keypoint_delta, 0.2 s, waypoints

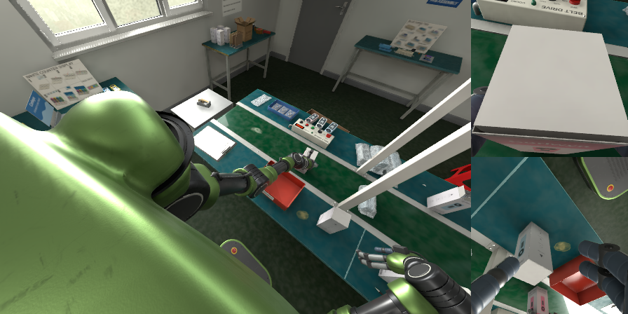R 492 673 43, -12 95 29, -97 -5 -22, 60, tips 0 -40 145, 12 38 147, -12 38 147. L 459 836 567, 45 62 64, 82 0 -58, 70, tips 0 43 146, 12 -43 147, -12 -43 147. Base. Camera 946, 0 82 57, 100 0 0

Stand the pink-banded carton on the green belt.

R500500500504500501496500499t500500500i500500500m500500500 L498497498510501493491501506t500508500i500493500m500493500 B500500500
